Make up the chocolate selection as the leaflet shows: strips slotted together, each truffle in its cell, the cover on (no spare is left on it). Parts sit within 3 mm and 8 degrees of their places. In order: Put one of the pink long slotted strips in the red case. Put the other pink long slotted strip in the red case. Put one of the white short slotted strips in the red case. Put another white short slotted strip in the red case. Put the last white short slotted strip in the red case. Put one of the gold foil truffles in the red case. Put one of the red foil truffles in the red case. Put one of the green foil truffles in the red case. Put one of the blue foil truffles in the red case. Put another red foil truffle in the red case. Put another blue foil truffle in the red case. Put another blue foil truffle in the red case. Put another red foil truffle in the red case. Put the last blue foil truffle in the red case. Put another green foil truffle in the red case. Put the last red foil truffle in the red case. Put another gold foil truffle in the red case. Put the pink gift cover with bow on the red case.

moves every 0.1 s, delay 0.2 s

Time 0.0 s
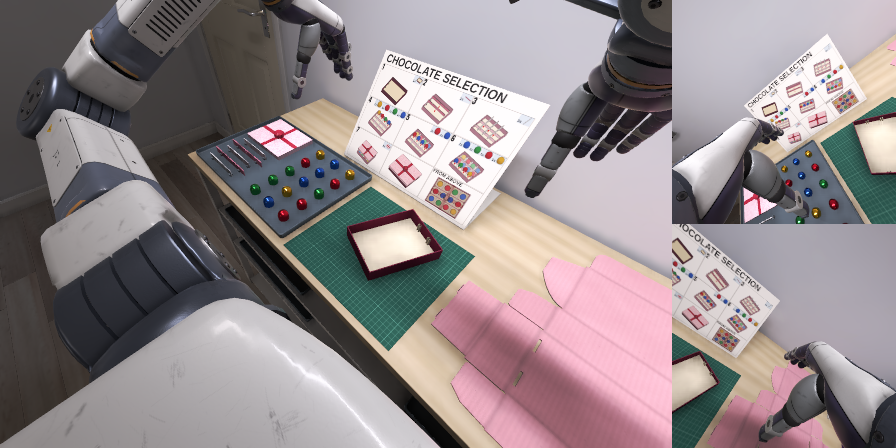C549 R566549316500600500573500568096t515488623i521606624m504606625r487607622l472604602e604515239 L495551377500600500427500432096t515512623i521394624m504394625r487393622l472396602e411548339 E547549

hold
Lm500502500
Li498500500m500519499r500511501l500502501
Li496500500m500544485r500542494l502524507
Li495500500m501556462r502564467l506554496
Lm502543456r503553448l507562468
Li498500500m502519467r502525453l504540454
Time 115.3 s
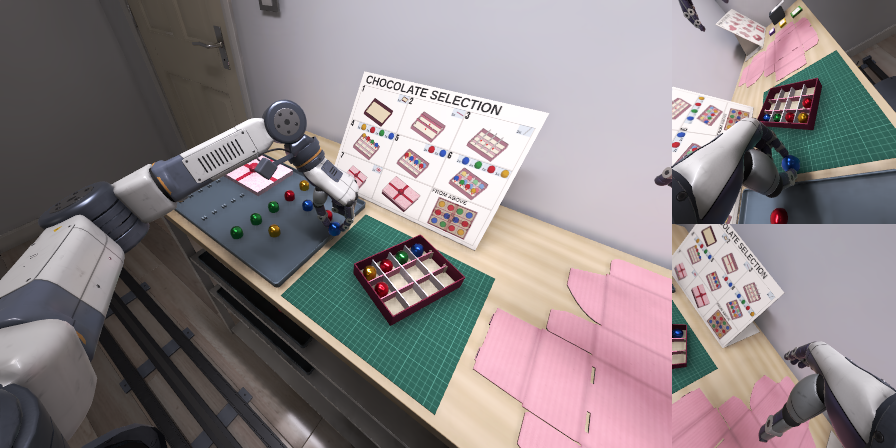C544 R606551310500600500526500597096t515488623i521606624m504606625r487607622l472604602e640540224 L502601352498600501406498534010t515472624i515437625m506456564r490459557l478459552e413571323 E515544

L543502467500498499500e525502508
L540502468500498499500
L536502471500498499500
L528502477
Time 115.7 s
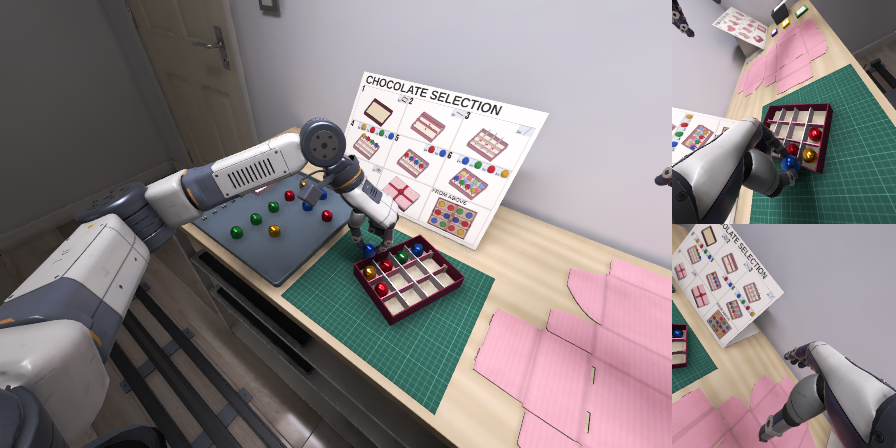C544 R606551310500600500526500597096t515488623i521606624m504606625r487607622l472604602e640540224 L520602338498600501405498531010t515472624i515437625m506455563r490458556l478458551e423573326 E515544

L519501485500499500500
L509501493
hold
L500500500
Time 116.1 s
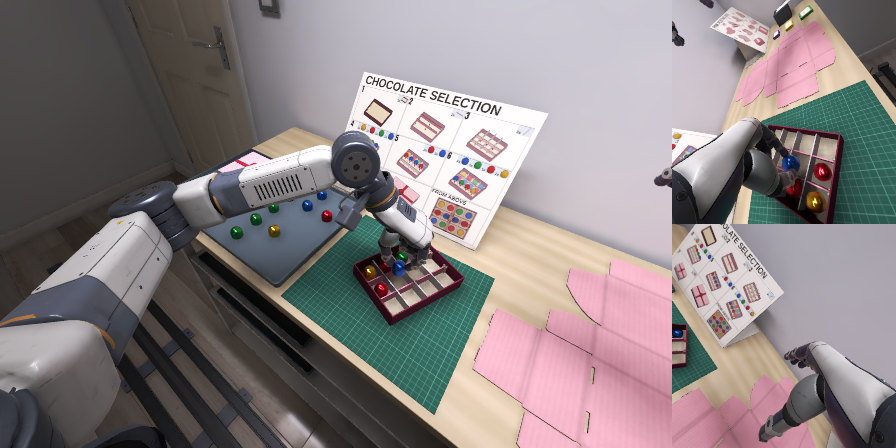C544 R605552310500600500526500597096t515488623i521606624m504606625r487607622l472604602e640540224 L531603329498600501404498529010t515472624i515437625m506455563r490458556l478458551e431574329 E515544

hold
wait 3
L500507501t501489497i502510497r500499499
L500513502500500499500t501492498i501507498
L500516502t501493499i501506499r500499500
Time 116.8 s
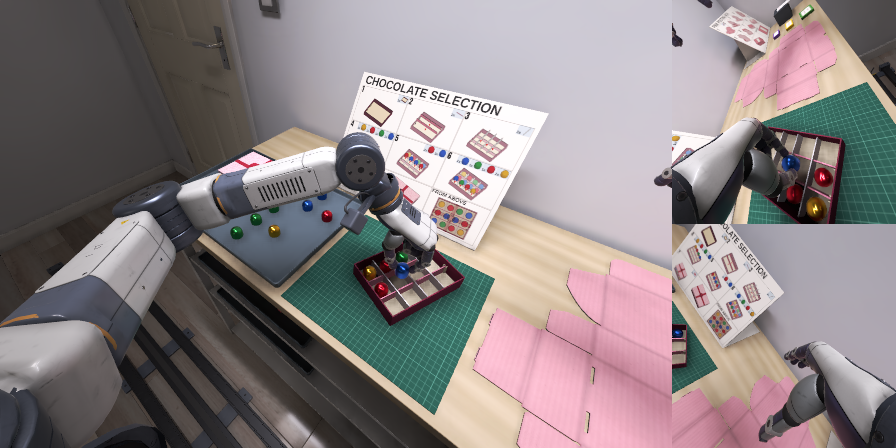C544 R605551310500600500526500597096t515488623i521606624m504606625r487607622l472604602e640540224 L532603328498600501404498528010t515472624i515437625m506455563r490458556l478458551e432574329 E515544

L500513501t500495499i500505499m500500501r500500501
L500511500i500504499m500500502r500500502l501501501
L500509500t500496499m500501503r500501503l501501502
L500506500m500501503l501501503
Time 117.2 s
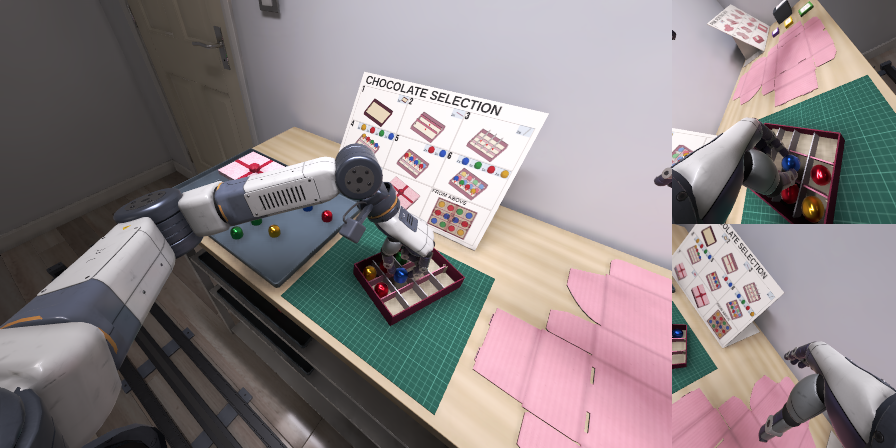C544 R606551310500600500526500597096t515488623i521606624m504606625r487607622l472604602e640540224 L532608329499600500404499528011t515472624i515436625m506455563r490457556l478458551e431577328 E515544

Lt500498499i500503499m500500502l500500501
Lt500499500i500501500m500499499r500500499l500500499
Lt500501500i500499500
Lt500503500i500497500
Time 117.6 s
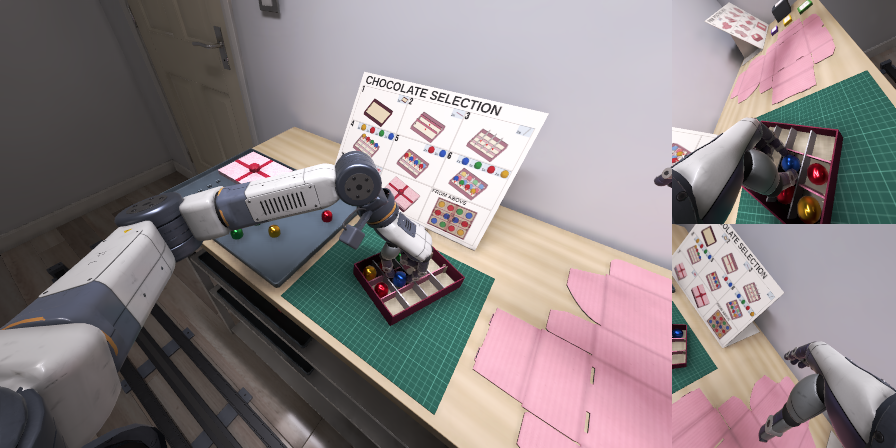C544 R606551310500600500526500597096t515488623i521606624m504606625r487607622l472604602e640540224 L532611329499600500404499528011t515472624i515435625m506456566r490458559l479459554e431578327 E515544

Li500497500r500499499
hold
L500498500
L499489502i500497500
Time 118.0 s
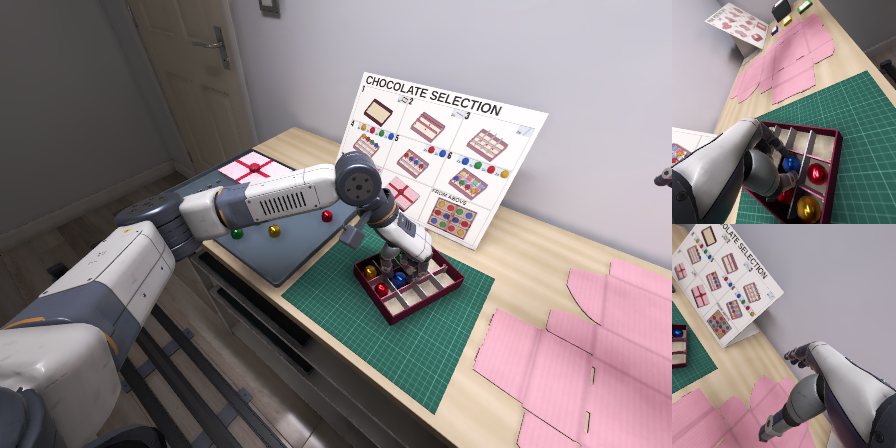C544 R606551310500600500526500597096t515488623i521606624m504606625r487607622l472604602e640540224 L532611329499600501404499528015t515474624i515434625m506455565r490458557l479459552e431578327 E515544

L495478506t500502500i500495500
L484474518i500497500m500500502r500501502l500500502
L473478531m500501505r500502504
L464489541m500500506r499501504l500501505e477489497
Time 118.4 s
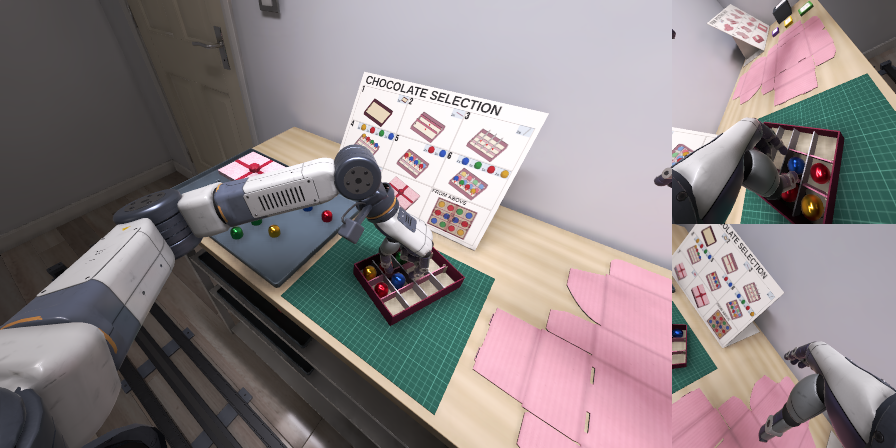C544 R605552310500600500526500597096t515488623i521606624m504606625r487607622l472604602e640540224 L531607329499600501404499528017t515475624i515431625m506455565r490457557l479459552e431576328 E515544

L461497545i500501500m500500506r499500504
L460502547m500500502r500500503l500500503
L460504547m500500502r500500502l500500502
L460505546m500500502r500500502
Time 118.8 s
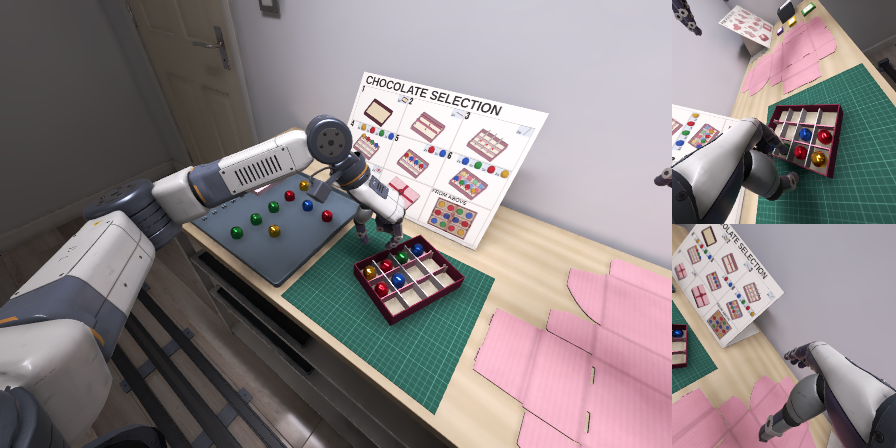C544 R606551310500600500526500597096t515488623i521606624m504606625r487607622l472604602e640540224 L519601344499600501404499528019t515477624i515429625m506456570r490459562l478460556e423572327 E515544

L460504546r500500502
L460504546l501500501
L461504545m500500501r500501501e500493502
L462504544r500501501e504489505
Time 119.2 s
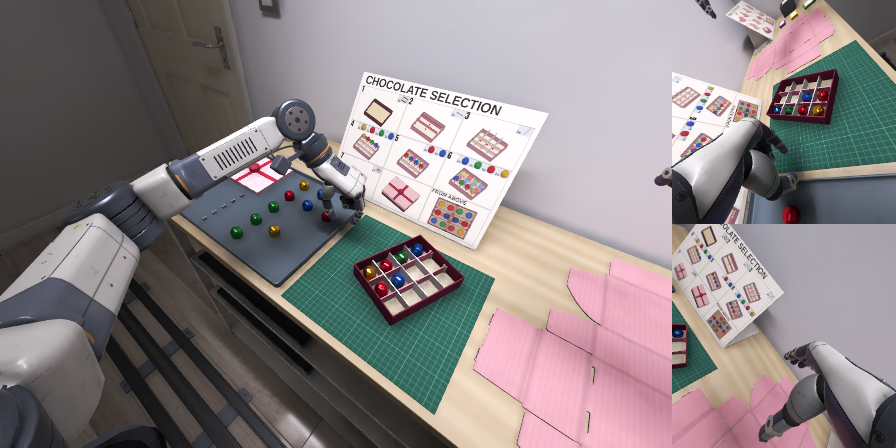C544 R606551310500600500526500597096t515488623i521606624m504606625r487607622l472604602e640540224 L502603363500600500404500528018t515477624i515430625m507456573r490459564l478460558e417572325 E515544

L465503541500500501500l500501501
L472502533
L481502522
L491501511
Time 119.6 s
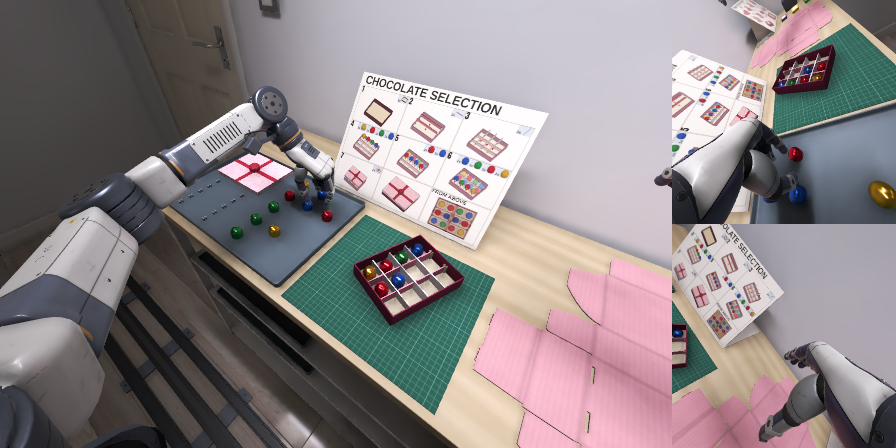C544 R606551310500600500526500597096t515488623i521606624m504606625r487607622l472604602e640540224 L487604380500600500404500528018t515477624i515430625m507456574r490460566l479461559e419568326 E515544

hold
L500500500
hold
hold
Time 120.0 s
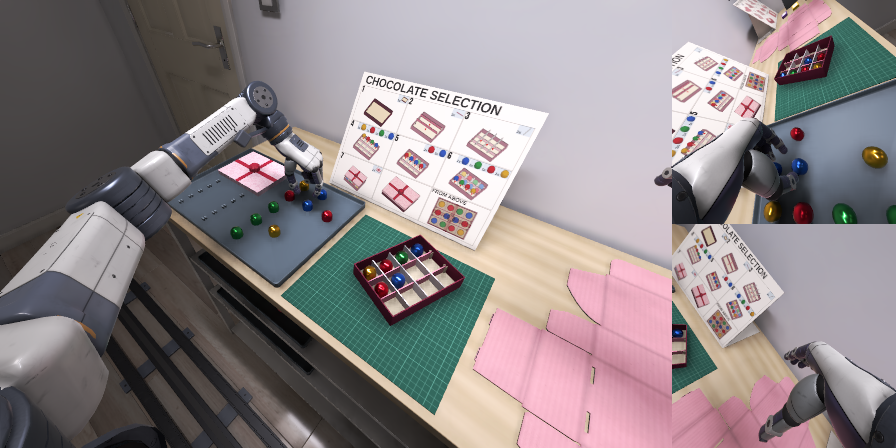C544 R605551310500600500526500597096t515488623i521606624m504606625r487607622l472604602e640540224 L482604386499600500404499528018t515477624i515430625m507456574r490460566l478461560e421567327 E515544

L500506500
L500512499
L500516499
L500515500
L500513500
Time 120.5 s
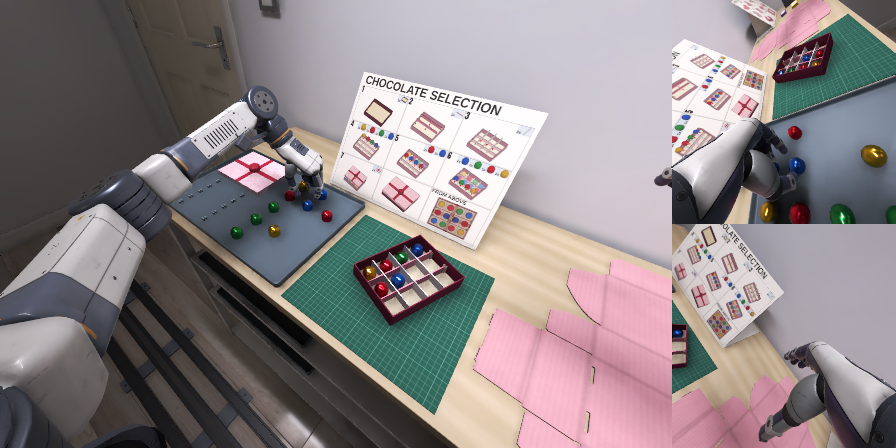C544 R605551310500600500526500597096t515488623i521606624m504606625r487607622l472604602e640540224 L482607386499600500404499528018t515477624i515430625m507456574r490460566l478461560e421568327 E515544

L500511500
L500506500
hold
hold
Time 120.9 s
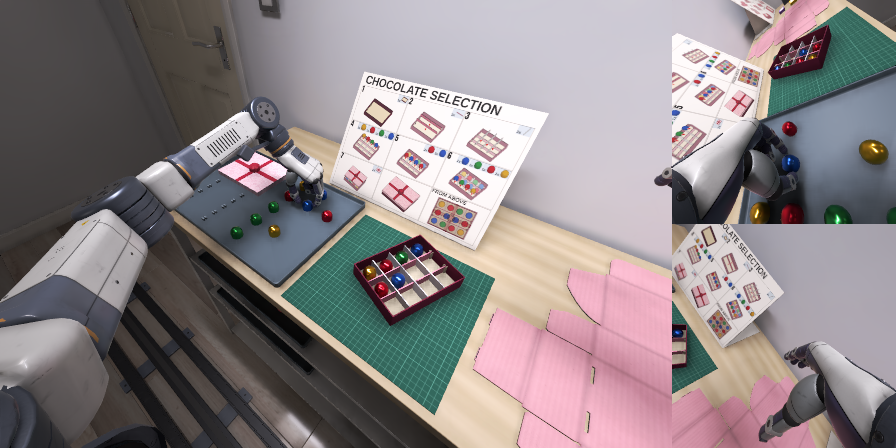C544 R606551310500600500526500597096t515488623i521606624m504606625r487607622l472604602e640540224 L482612386499600500404499528018t515477624i515430625m507456574r490460566l478461560e421571326 E515544

Lt500496500i500504500
hold
Li500505500
Lt500497500i500505500
Lt500497500i500505500
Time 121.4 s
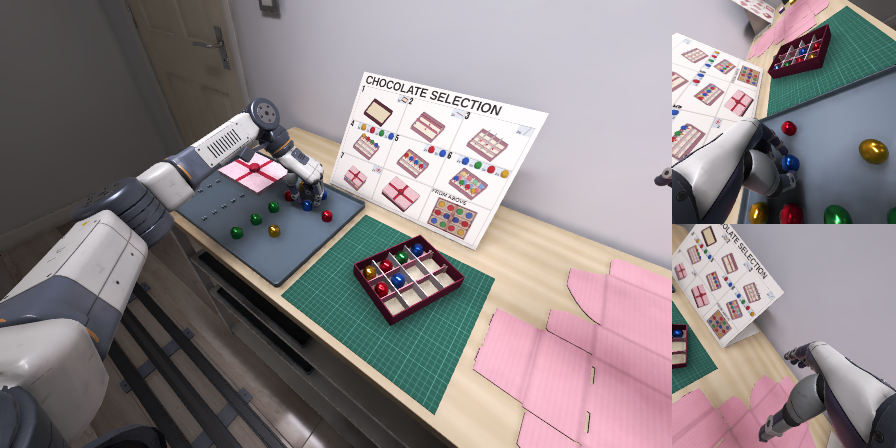C544 R606551310500600500526500597096t515488623i521606624m504606625r487607622l472604602e640540224 L482613386499600500404499528014t515473624i515433625m507456574r490460566l478461560e421571326 E515544

Li500503499
Lt501492498i501507497m500500498r500500498l501499498
Lt501487496i502512496m500500497r500500497
L501495500t501486496i502512496l501500497
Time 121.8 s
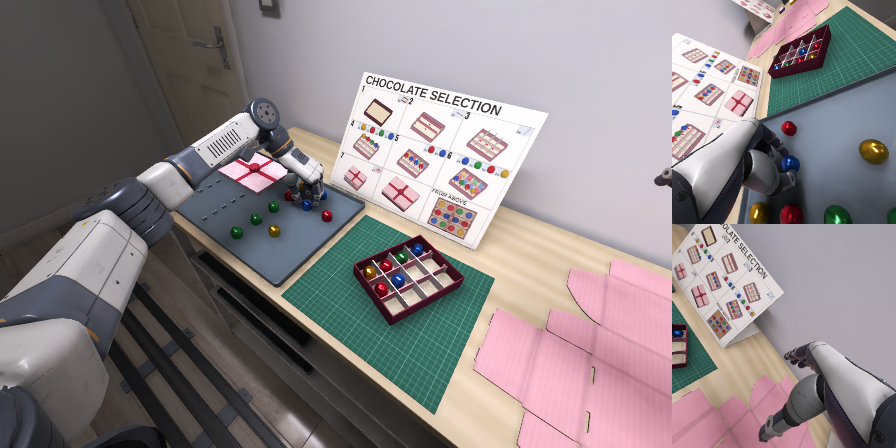C544 R605551310500600500526500597096t515488623i521606624m504606625r487607622l472604602e640540224 L482612386499600500404499528012t515473624i515435626m507456574r490460566l478461560e421571326 E515544

L501485499i502513496m500500497r500500497l501500497
L507475494m500500497r500500497
L517471485m500500497l500500498
L529475475m500500497r500500497l500500498
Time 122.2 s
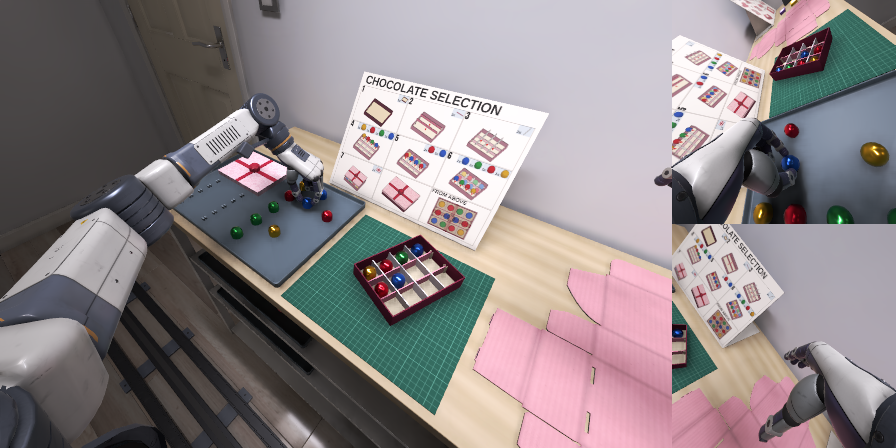C544 R606551310500600500526500597096t515488623i521606624m504606625r487607622l472604602e640540224 L482609386499600500404499528010t515471624i515436625m507456570r490460562l479461556e421570327 E515544

L537484467e497499499
L541494463m500500497r500499497l500499498e499502499
L542500462e503504500
L543502462m500500497r500499498l500499498e507506501
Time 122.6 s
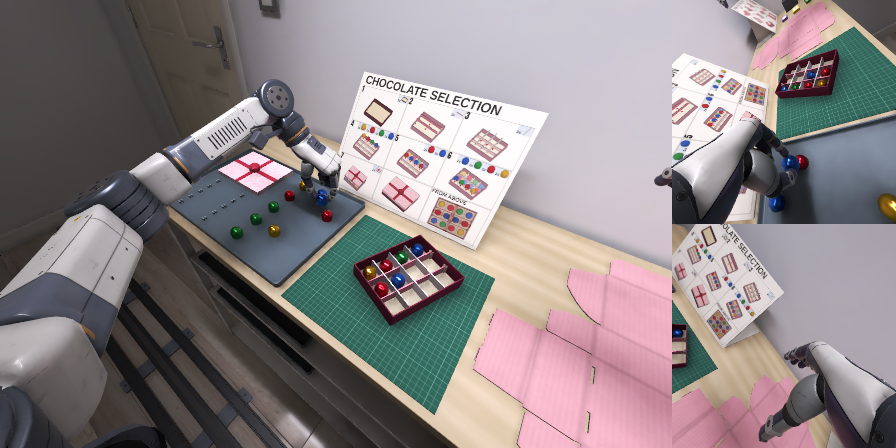C544 R606551310500600500526500597096t515488623i521606624m504606625r487607622l472604602e640540224 L494600375499600501404499528010t515471624i515436625m507456567r490460559l479461554e420568327 E515544

L543502462e511506502
L543502462e514506503
L542502462m500499499r499499499l500499499e518505504
L542503462e519504504
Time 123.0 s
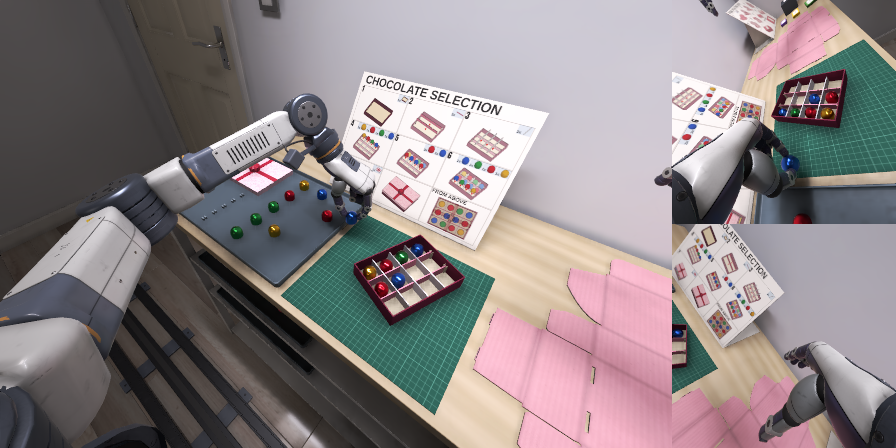C544 R605551310500600500526500597096t515488623i521606624m504606625r487607622l472604602e640540224 L513601358499600500404499528010t515471624i515436625m507456564r490459557l479459552e424571328 E515544

L543502461
L542502463i502512497r500498499
L540502465
L533502471
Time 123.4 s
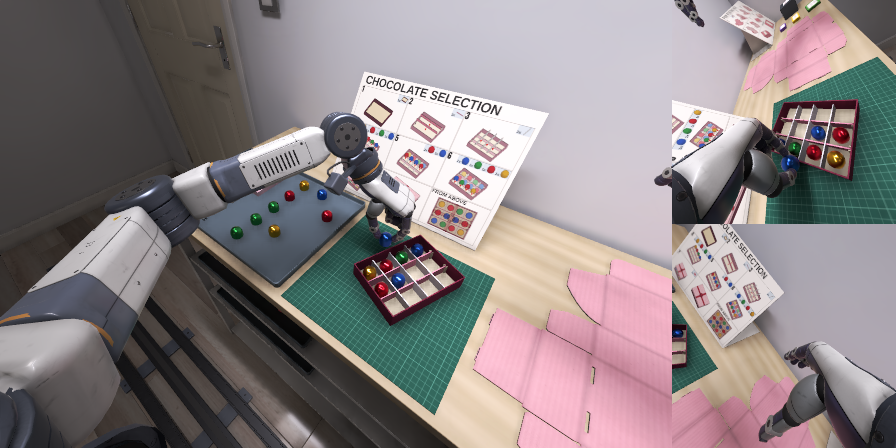C544 R606551310500600500526500597096t515488623i521606624m504606625r487607622l472604602e640540224 L528602345499600500404499528010t515471624i515436625m507455563r490458556l478458551e431572329 E515544

L524501478
L514500487
L506500495
L501500499
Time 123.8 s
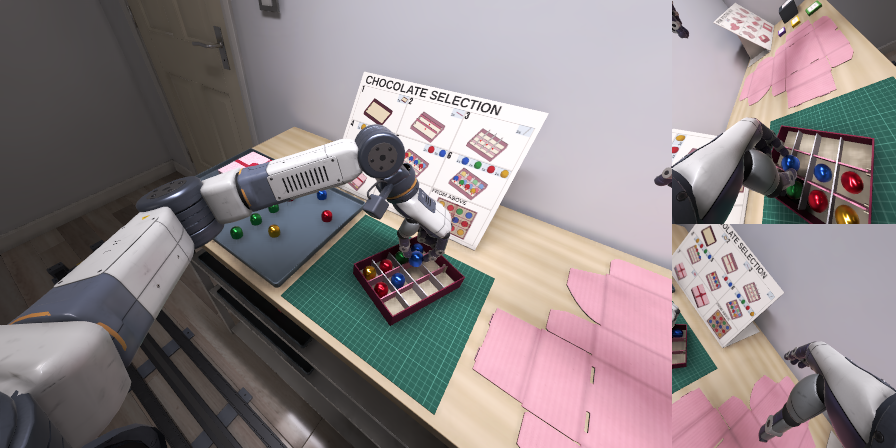C544 R605551310500600500526500597096t515488623i521606624m504606625r487607622l472604602e640540224 L541603334499600500404499528010t515471624i516436625m507455563r490457556l478458551e440573330 E515544

hold
hold
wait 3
L500507500t502491498i501509498
L500514500t501493498i500507498
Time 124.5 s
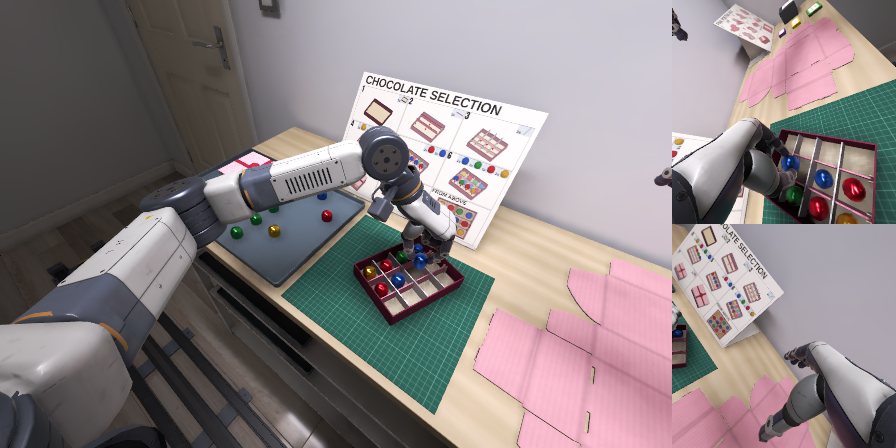C544 R605551310500600500526500597096t515488623i521606624m504606625r487607622l472604602e640540224 L541602333499600500404499528010t515471624i516436625m507455563r490457556l478458551e441573330 E515544

L499517501t501495499i500506499
L499514501t501496499i500505499m500500501r500501501l500500501
L500512500t501496499i501504499m500501502r500501502
L500509500t501497500i501503499m500501503r500501503l501501502
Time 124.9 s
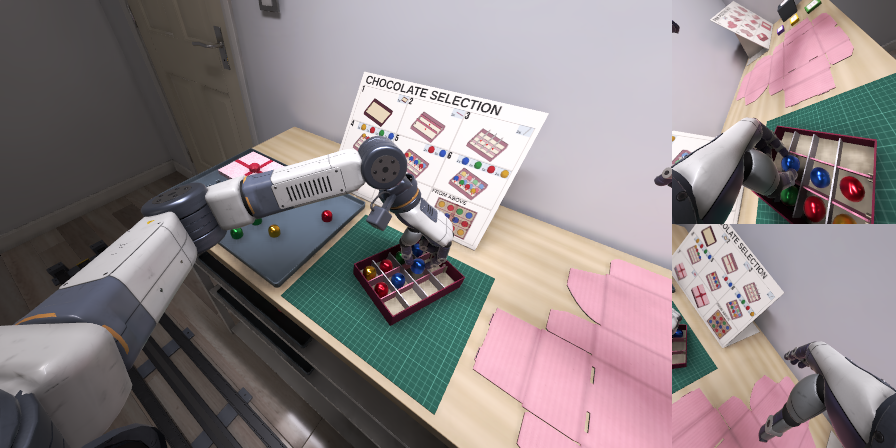C544 R606551310500600500526500597096t515488623i521606624m504606625r487607622l472604602e640540224 L541607333499600500404499528011t515472624i515436625m507455563r490457556l478458551e441575330 E515544

L500505500m500501503l501501502
L500502500t500498500i500502500
Lt500499500i500501500m500500499r500500499l500500499
Lt500501499i500499500
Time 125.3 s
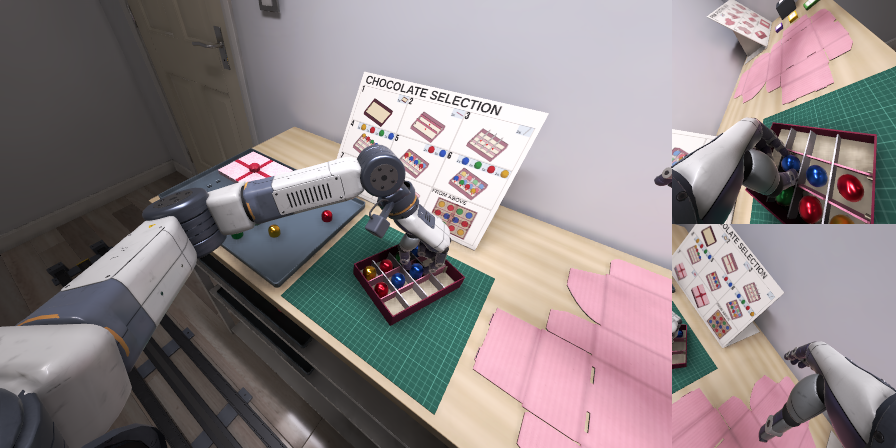C544 R606551310500600500526500597096t515488623i521606624m504606625r487607622l472604602e640540224 L541611333499600500404499528011t516472624i516435625m507456566r490458559l479459553e441577329 E515544

Lt500502500i500497500
Ll500499499
Lt500501500
L500498500t500500499
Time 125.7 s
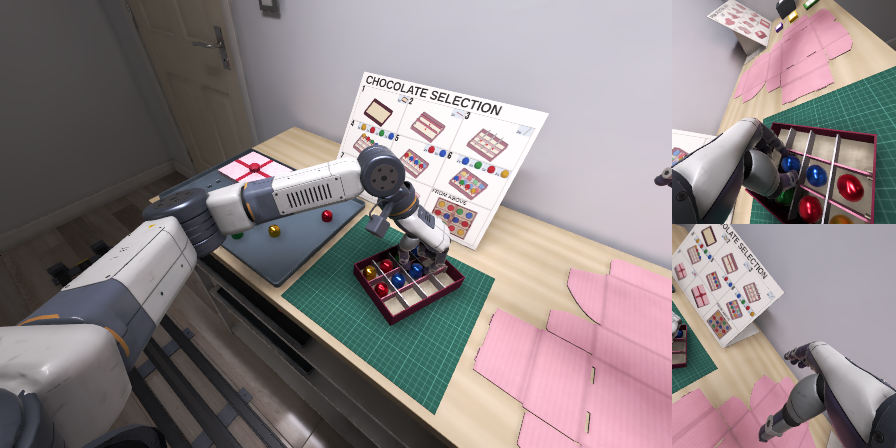C544 R606551310500600500526500597096t515488623i521606624m504606625r487607622l472604602e640540224 L541611333499600500404499528014t516474624i515435625m507456565r490458558l478459552e441577329 E515544

L499489501e497492502
L495479505t500501500i500496500
L483475516500501500500m500500503r500500502l500501501
L470479528500502500500t500502501m500500506r500500504l501502505
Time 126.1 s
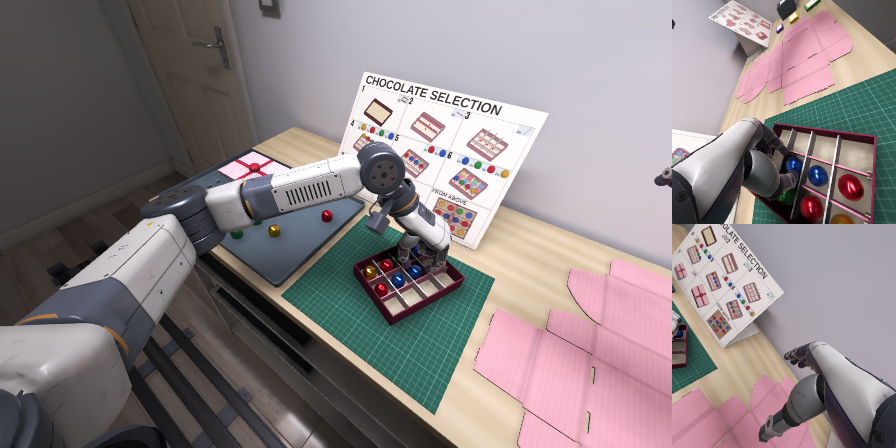C544 R605551310500600500526500597096t515488623i521606624m504606625r487607622l472604602e640540224 L541608334499600500404499528015t516474623i515432626m507456565r490458558l478458552e441576329 E515544

L460489537500503500500r500501504l500501504
L457497540t500501500m499500506
L456503541500502500500r500500502l500500502
L456504541500503500500r500500502e479496496
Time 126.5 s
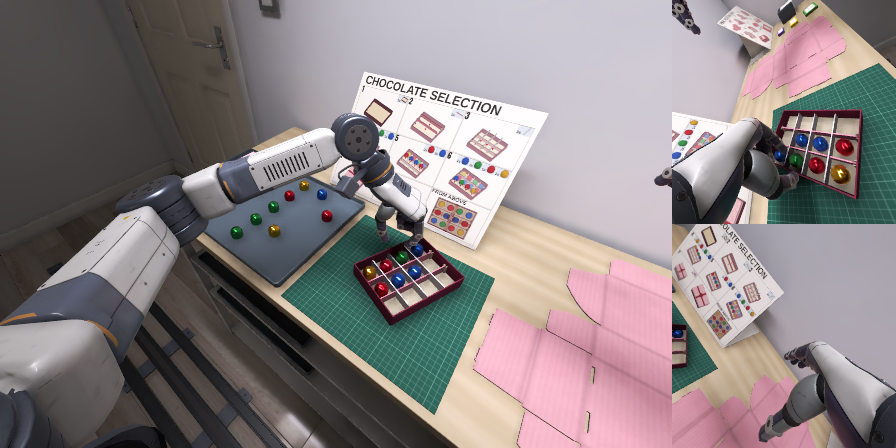C544 R606551310500600500526500597096t515488623i521606624m504606625r487607622l472604602e640540224 L529601345499600500405499531018t515476624i515430625m507456570r490459561l478460556e434572330 E515544

L456505541500503500500m500500502
L456505541500503501500r500500502l500500502
L458505539500503501500r500500502
L461504536
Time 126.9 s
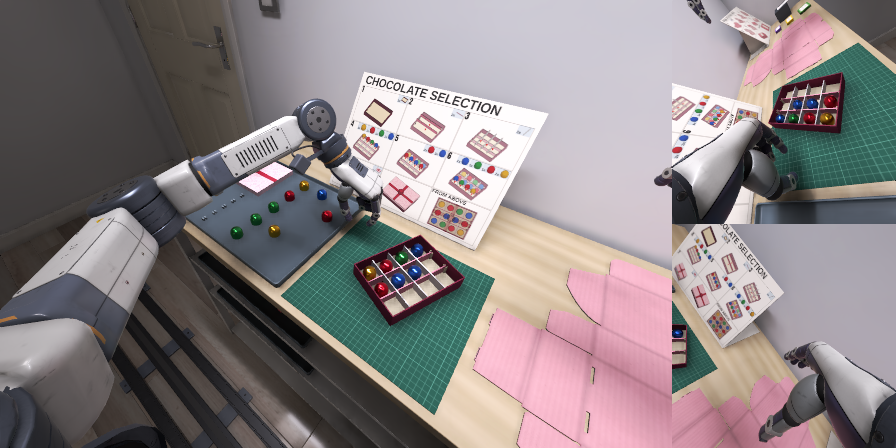C544 R605551310500600500526500597096t515488623i521606624m504606625r487607622l472604602e640540224 L511603361500600500406500534018t515476624i515429625m506457574r490459563l478460557e425571328 E515544

L469503528501502500500r500501501l501500501
L479502520r500501501
L489501510l501501501
hold
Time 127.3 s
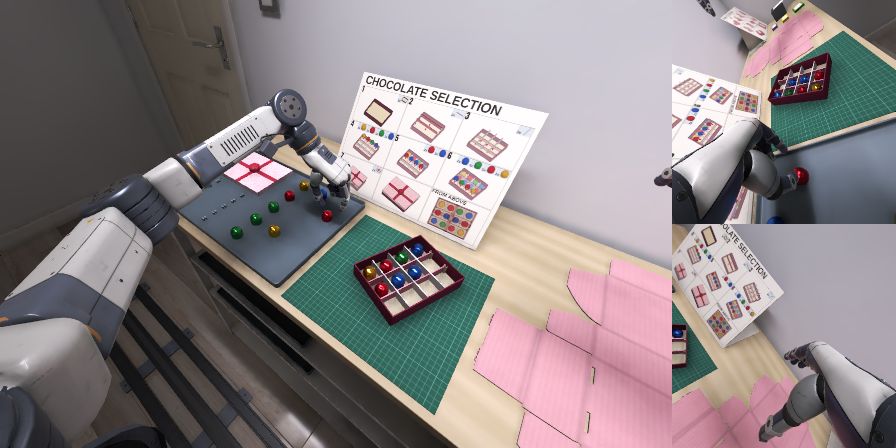C544 R606552310500600500526500597096t515488623i521606624m504606625r487607622l472604602e640540224 L496604374500600500407500538018t515476624i515429625m506457574r490459565l478460559e423570327 E515544

hold
hold
hold
L501506500
